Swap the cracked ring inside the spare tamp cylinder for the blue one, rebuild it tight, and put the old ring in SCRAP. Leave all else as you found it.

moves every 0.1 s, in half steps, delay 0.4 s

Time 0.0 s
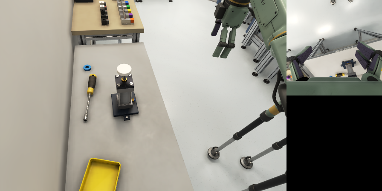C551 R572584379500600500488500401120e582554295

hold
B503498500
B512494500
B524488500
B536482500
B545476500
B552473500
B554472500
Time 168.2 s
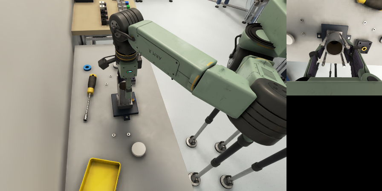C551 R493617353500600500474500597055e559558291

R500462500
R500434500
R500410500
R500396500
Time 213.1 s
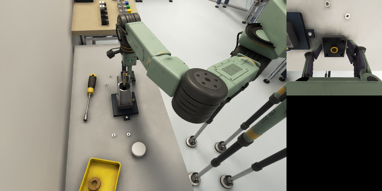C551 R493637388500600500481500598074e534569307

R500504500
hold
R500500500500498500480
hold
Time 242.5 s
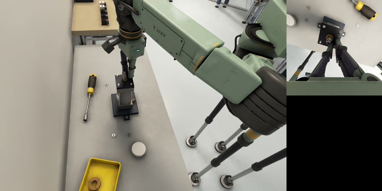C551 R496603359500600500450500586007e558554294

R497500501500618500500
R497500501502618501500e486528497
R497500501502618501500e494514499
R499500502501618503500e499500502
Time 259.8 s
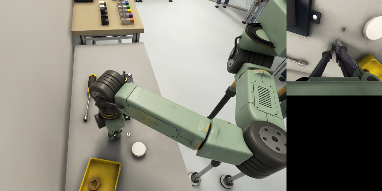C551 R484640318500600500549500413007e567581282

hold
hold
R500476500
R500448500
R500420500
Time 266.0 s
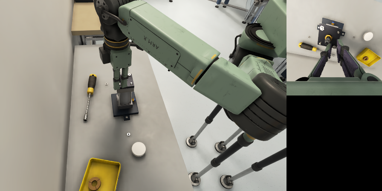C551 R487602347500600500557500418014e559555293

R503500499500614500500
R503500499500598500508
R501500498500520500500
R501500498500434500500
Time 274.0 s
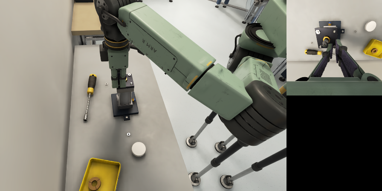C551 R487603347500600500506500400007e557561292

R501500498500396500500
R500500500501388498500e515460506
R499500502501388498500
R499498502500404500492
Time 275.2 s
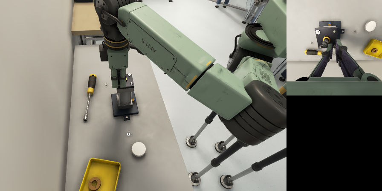C551 R487603347500600500506500400007e556561292

R501500498500396500500
R500500500500388500500
R499500502500388500500
R499500502501404498491e511464508
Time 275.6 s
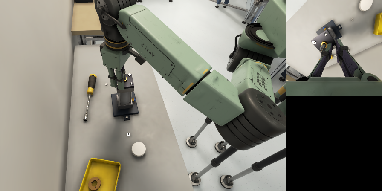C551 R487603346500600500480500402015e556564291

R499500502501480498500
R499500502500564500500
R500500500500606500500
R502500501500614500500
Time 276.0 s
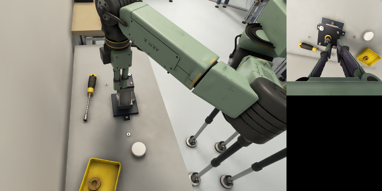C551 R487603346500600500549500413015e558559292

R503500499500612500500
R503500499500596500508
R501500498500520500500
R501500498500434500500e511476501
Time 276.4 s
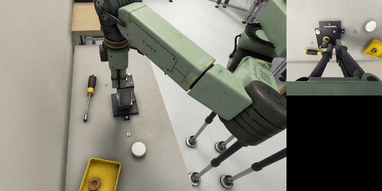C551 R487603347500600500495500400007e556563292

R501500498500394500500
R500500500500388500500
R499500502500386500500
R499498502502404501492
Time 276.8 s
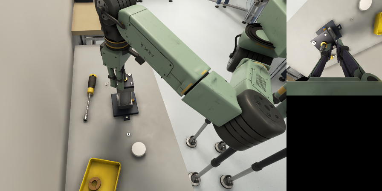C551 R487603346500600500480500402015e555565291

R499500502502480501500e504490502
R499500502500566500500
R499500502500604500500
R502500501500612500497
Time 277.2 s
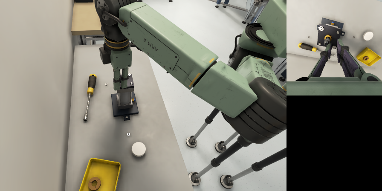C551 R487603346500600500557500417015e558557293

R503500499500614500500
R503500499500606500500
R503500499500566500500
R501500498500522500500
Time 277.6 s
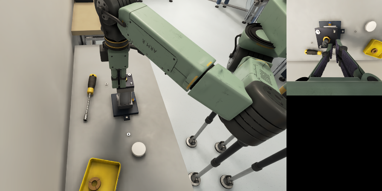C551 R487603347500600500496500400007e556563292

hold
hold
R501500498500452500508
R501500498501404498500e514464503
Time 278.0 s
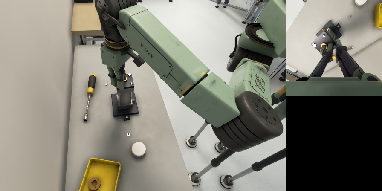C551 R487603347500600500448500415007e554568291

R501500498499386497500
R501500498498388499500
R499500502500386500500
R500500500502404501492
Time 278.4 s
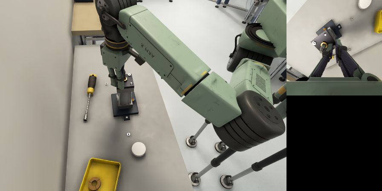C551 R487603347500600501479500402012e556565291

R499498502500480500500
R499500502500566500500
R499502502500604500500
R502502501500612500500
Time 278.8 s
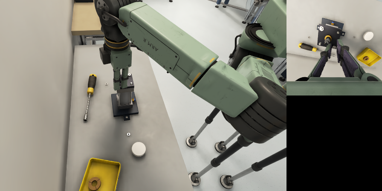C551 R487603346500600500550500413015e558559292

R503500499500614500500e489534494
R503500499500600500507
R501500498500520500500
R501500498500436500500
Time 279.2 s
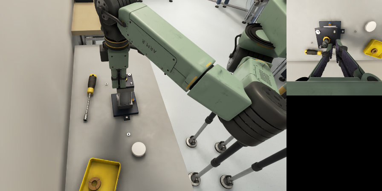C551 R487603347500600500497500400008e556564292

R499500497500396500500
R500500500500388500500e515460506
R500500500501386498500
R499498502500402500492
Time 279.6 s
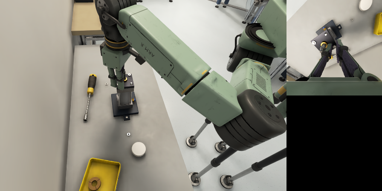C551 R488603346500600500480500402015e555565291

R499500502502480501500
R501500503502566501500
R500502500500606500500
R502502501500612500500
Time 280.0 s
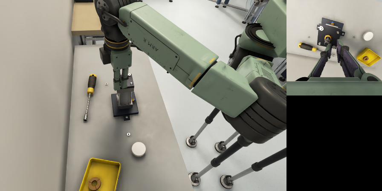C551 R487603346500600500550500413015e558559292

R503500499500614500500e488530496
R503500499500598500508
R501500498500522500500
R499500497500436500500
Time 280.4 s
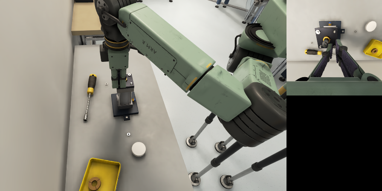C551 R487603347500600500496500400008e556564292

R499500497498394499500
R500500500500386500500
R502500501501386498500e517460507
R499500502500402500491
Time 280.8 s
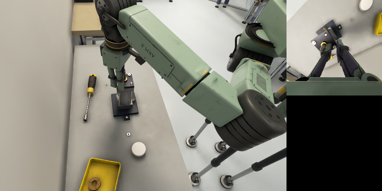C551 R487603346500600500479500402016e556565291

R499500502500482500500
R499500502500566500500
R499500502500606500500
R502500501500614500500
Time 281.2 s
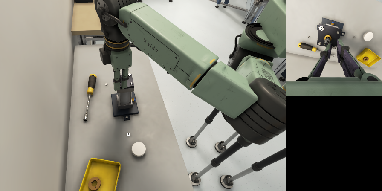C551 R487603346500600500557500418016e558557293

R503500499502614501500
R503500499500598500507
R501500498500520500500
R501500498500436500500e511476501
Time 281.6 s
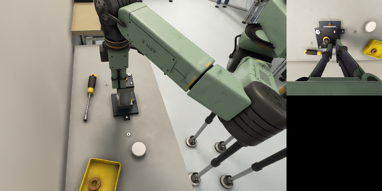C551 R487603347500600500496500400008e556564292

R498500499500396500500
R499500502500388500500
R500500500501386498500
R500500500502404501491
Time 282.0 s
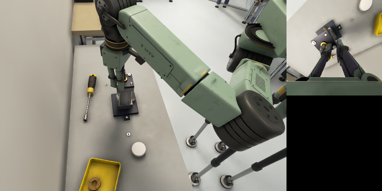C551 R488603346500600500480500402015e555565291

R499500502502484501500
R501500503500568500500e493518496
R499500502500606500500
R500500500500614500500
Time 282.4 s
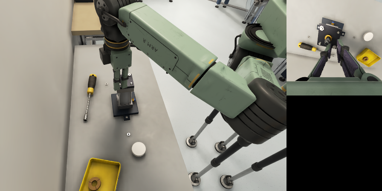C551 R487603346500600500551500414016e557559292

R500500500500614500500
R500500500500596500506
R501500498500516500500
R501500498500434500500
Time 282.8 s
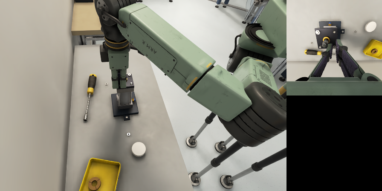C551 R487603347500600500495500400009e556564292

R500500500500396500500e518464501
R500500500500388500500
R500500500500388500500
R500500500500402500492
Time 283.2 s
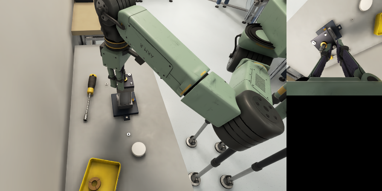C551 R487603346500600500480500402015e555566291

R499500502500482500500
R499498502500566500500
R499500502500604500500
R502500501500612500500
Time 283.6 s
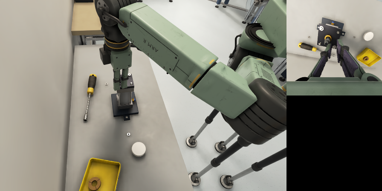C551 R487603346500600500557500418015e558558292

R502500501500614500500e488532496
R500500500500598500506
R501500498500518500500
R501500498502434501500
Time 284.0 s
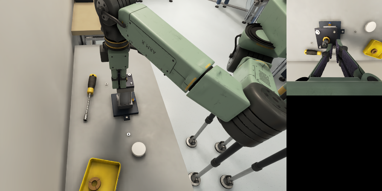C551 R487603347500600500496500400009e555564292

R500500500500394500500
R499500502500388500500e513462505
R499500502500388500500
R500498500500400500492
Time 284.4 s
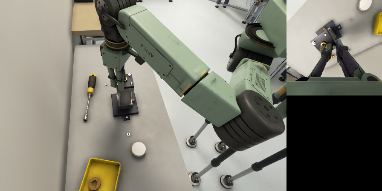C551 R488603346500600500480500402015e555566291

R500500500502482501500
R499500502502568501500
R500500500500606500500
R500500500500614500500e486534497
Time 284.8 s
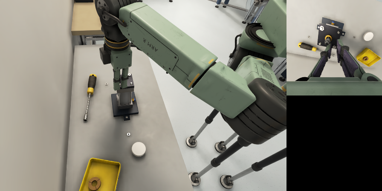C551 R487603347500600499550500414015e557559292

R500500500500614500497
R500500500500606500497e494516499
R500500500500568500500
R500500500500522500500
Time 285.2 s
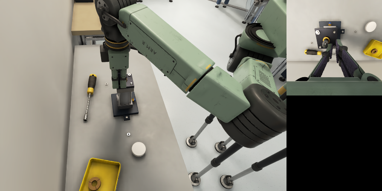C551 R487603346500600500496500400009e556564291

hold
hold
R500500500500458500506e509482500
R500500500500416500500
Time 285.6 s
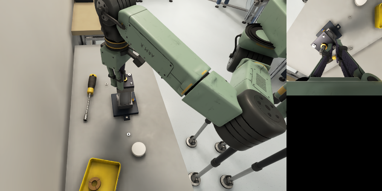C551 R487603346500600500448500415009e555566291

R500500500500402500500
R500500500500416500492
R499500502500484500500
R501500503500558500500
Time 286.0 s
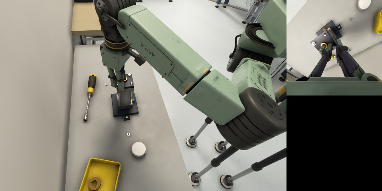C551 R487603346500600500467500405013e555565291

R502500501500592500500
R503500499500586500506
R501500498500512500500e504500497
R501500498500432500500
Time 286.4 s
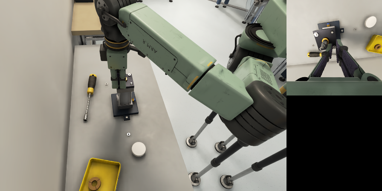C551 R487603347500600500499500400009e557561292

R501500498500394500500
R500500500501388498500
R499500502500386500500
R499500502500404500492e514464508
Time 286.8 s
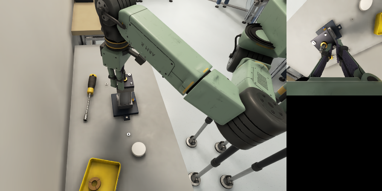C551 R487603346500600500480500402015e556563292

R500500500500484500500
R500500500500566500500
R500500500502606501500
R500500500502612501500
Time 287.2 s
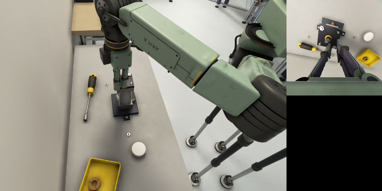C551 R487603347500600500557500418014e559556293

R500500500500612500496
R500500500500598500510e489522499
R500500500500520500506
R500500500500436500500
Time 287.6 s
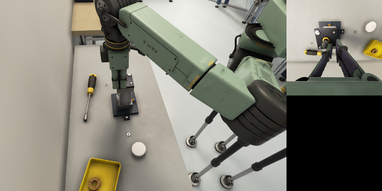C551 R488603346500600500496500400009e557562292

R500500500500394500500
R500500500500386500500
R499500502500388500500
R500500500500404500491
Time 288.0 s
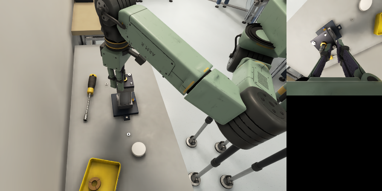C551 R487603346500600500470500405015e555565291

R500500500500480500500
R499500502502564501500e493518496
R502500501500606500500
R504500500500612500500
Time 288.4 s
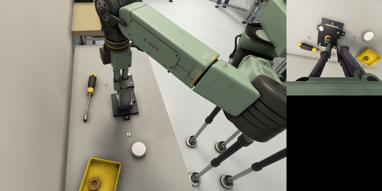C551 R487603346500600500556500417012e559556293

R503500499500616500500
R503500499500600500508
R501500498500518500500
R501500498501436498500
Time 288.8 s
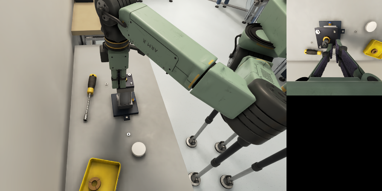C551 R487603347500600500497500400007e557562292

R501500498501396498500e513464505
R500500500500388500500
R500500500498386499500
R499500502500402500492
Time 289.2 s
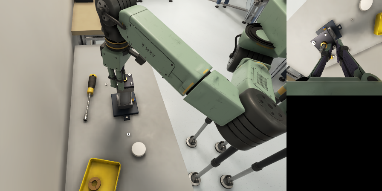C551 R487603346500600500471500404015e555566291

R499500502500482500500
R501500503500566500500
R502500501500606500500
R504500500500614500500e490534493
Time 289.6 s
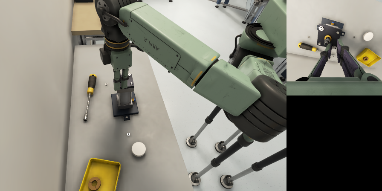C551 R487603346500600500556500417014e559556293

R503500499500614500497
R503500499501598498508
R501500498501518498500
R502500496500436500500
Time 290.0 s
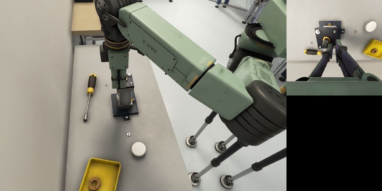C551 R487603347499600500496500400007e556562292

R501500498500396500500
R500500500501388498500e515460506
R499500502500388500500
R499500502500402500491
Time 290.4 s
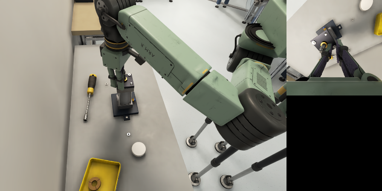C551 R487603346500600500470500405014e555566291

R499500502500480500500
R499502502500564500500
R499502502500604500500
R502500501500614500500
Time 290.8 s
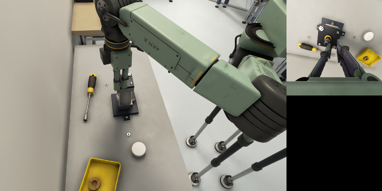C551 R488603347500600500556500417015e559556293

R503500499500614500500e489534494
R503500499500596500508
R501500498500516500500
R501500498500434500500
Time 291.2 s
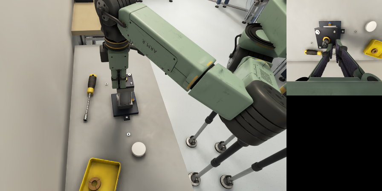C551 R487603347500600500495500400007e556563292

R501500498501396498500
R500502500501390498500e515462506
R499500502500386500500
R499500502500402500491
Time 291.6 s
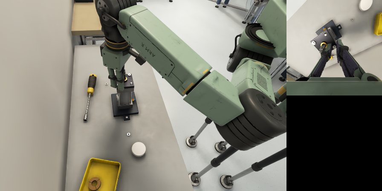C551 R488603346500600500480500402015e556564291

R499502502500482500500
R499502502500566500500
R500500500500604500500
R503500499500614500500
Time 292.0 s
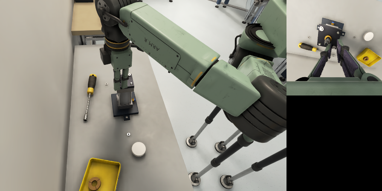C551 R488603346500600500550500413015e558558292

R503500499500616500500e489532494
R503500499500606500500
R503500499500566500500
hold
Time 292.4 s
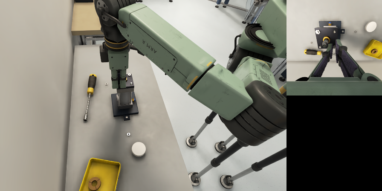C551 R487603347500600500496500400007e556563292

hold
hold
R501500498501460498508
R499500497501418498500
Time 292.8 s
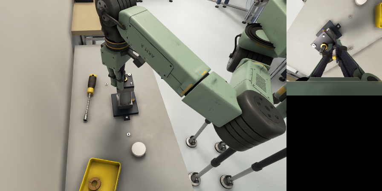C551 R487603347500600500448500415007e555567291

R499500497498404499500
R499500497498400499500
R500502500500400500500e513466505
R500502500500406500491
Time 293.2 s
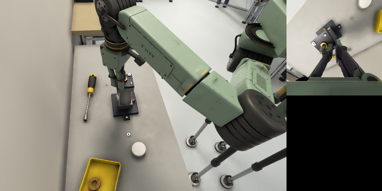C551 R487603347500600501465501406008e555566291

R499502502500442500500
R496502503500484500500
R499500502500536500500
R500500500500570500500
